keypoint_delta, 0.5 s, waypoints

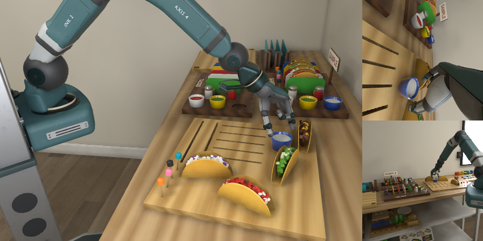R 248 417 717, 18 87 -46, 88 7 47, 43, tips 15 7 125, 15 87 126, 7 44 74. Base. Camera 495, -3 46 89, 100 6 0

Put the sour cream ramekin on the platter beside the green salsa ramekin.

R501518503498499499505500504t500497500i500503500m500500500 B500500500
